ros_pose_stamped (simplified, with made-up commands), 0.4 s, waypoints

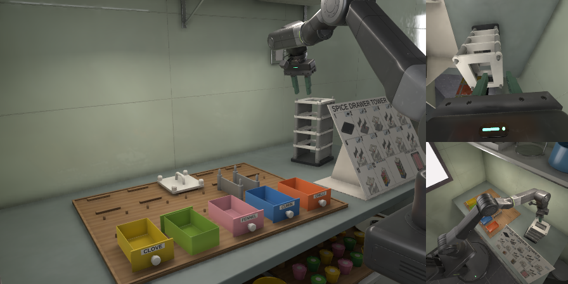R 725 -367 281, 7 -35 -94, 98 19 0, 40. Base. Camera -141 702 410, 79 -57 -24, -59 -80 -3
pose: {position: {x: 0.7254, y: -0.3669, z: 0.2809}, orientation: {x: 0.627, y: 0.758, z: -0.113, w: 0.139}}
gripper: {position: 0.0402}
base: {forward: 0.0000, left: 0.0000, turn_left: 0.000}

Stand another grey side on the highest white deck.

pose: {position: {x: 0.7055, y: -0.2820, z: 0.3073}, orientation: {x: 0.570, y: 0.805, z: -0.094, w: 0.137}}
